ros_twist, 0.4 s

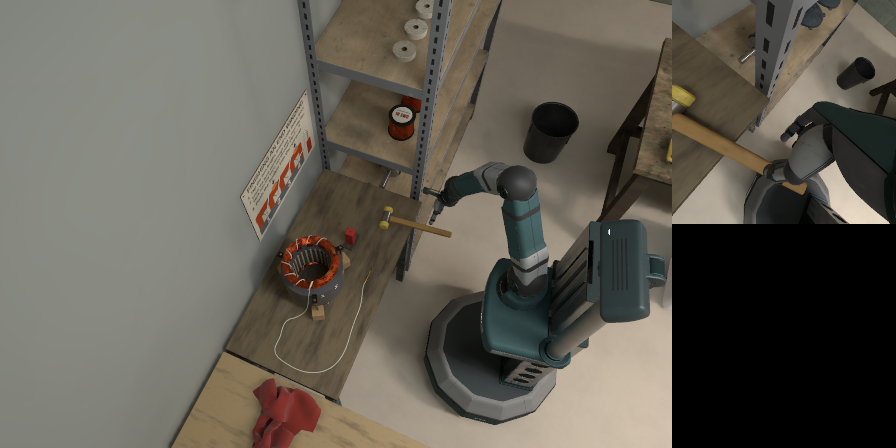R 365 -266 798, 23 48 -85, -9 -86 -51, 28, tips 15 17 124, 15 76 125, 6 43 74. Base. Camera 376 693 2517, 17 -44 -88, -97 -25 -6

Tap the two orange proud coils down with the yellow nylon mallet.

twist: {linear: {x: 0.015, y: -0.006, z: 0.000}, angular: {x: 0.02, y: 0.01, z: -0.02}}
gripper: {position: 0.027}
thumb: {thumb_x: 0.000, thumb_y: 0.000, thumb_z: 0.000}
index: {index_x: 0.000, index_y: 0.000, index_z: 0.000}
middle: {middle_x: 0.000, middle_y: 0.000, middle_z: 0.000}
cmd_vel: {linear: {x: 0.000, y: 0.000}, angular: {z: 0.000}}
